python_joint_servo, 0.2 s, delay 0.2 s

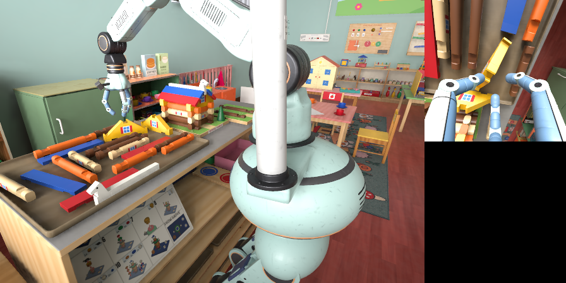R joints 0 42 75 1 55 18, 593 6 928, 1 1 -100, 95 -32 0, 44, tips 0 -30 147, 25 15 147, -26 15 147. Torso joints 281. Base. Camera -206 589 1197, 49 -78 -40, -84 -54 1
arm.servo_j([-0.005, 0.729, 1.309, 0.015, 0.963, 0.323])
arm.gripper.move(0.044)
arm.move_thumb(0.000, -0.030, 0.147)
arm.move_index(0.025, 0.015, 0.147)
arm.move_middle(-0.026, 0.015, 0.147)
torso.move(0.281)
base.move(0.000, 0.000, 0.000)

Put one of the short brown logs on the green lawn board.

arm.servo_j([-0.006, 0.977, 0.873, 0.007, 1.160, 0.053])
